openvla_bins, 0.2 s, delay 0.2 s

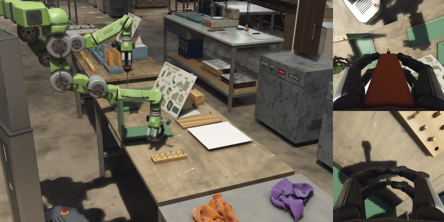R -58 158 2049, 0 92 39, -44 35 -82, 0, tips 18 -8 130, 18 5 130, -18 12 131, -18 -12 131. L -235 -275 2261, -1 92 39, -2 -39 92, 35, tips 19 25 145, 18 -26 146, -18 -25 146, -18 26 146. Base. Camera 988, 0 -92 -39

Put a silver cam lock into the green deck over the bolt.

127 128 128 128 128 128 0 128 128 128 128 128 128 128 128 128 128 128 128 126 128 128 128 128 128 41 128 128 128 128 128 128 128 128 128 128 128 128 93 148 128
